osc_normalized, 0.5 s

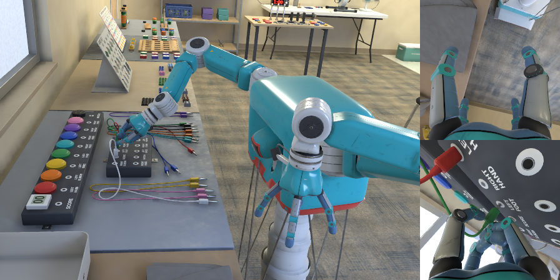R 566 -303 861, 79 6 -61, -8 100 0, 19, tips 0 -20 118, -12 0 96, 0 13 123, 17 0 76. L 234 458 1025, 0 0 -100, -50 -87 0, 126, tips 0 73 123, 73 0 123, 0 -73 123, -73 0 123. Base. Camera 577 1105 1506, -22 -89 -41, -98 21 6

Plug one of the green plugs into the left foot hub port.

[0.009, 0.000, 0.057, -0.014, 0.091, 0.001, 0.69, 0.000, 0.008, -0.007, 0.000, 0.000, 0.000, 0.000, 0.014, 0.001, 0.000, 0.000, 0.000, 0.000, 0.000, 0.000, 0.000, 0.000, 0.000, -1.00, 0.000, 0.000, 0.000, 0.000, 0.000, 0.000, 0.000, 0.000, 0.000, 0.000, 0.000, 0.000, 0.000, 0.000, 0.000]
